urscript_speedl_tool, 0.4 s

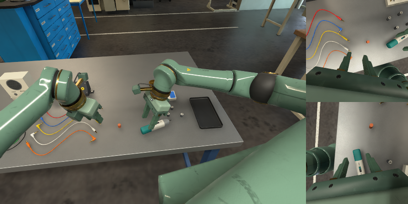R -23 477 406, -32 93 -15, -42 0 91, 53. L -214 431 380, 12 95 30, 94 -1 -35, 35. Camera 541, -1 68 73, 100 1 0

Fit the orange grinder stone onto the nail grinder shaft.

speedl(in_tool([-0.006, -0.003, 0.057, 0.00, 0.00, 0.00]), a=5) # right
rq_move(133) # right
speedl(in_tool([0.000, -0.001, 0.001, 0.00, 0.00, 0.00]), a=5) # left
rq_move(174) # left
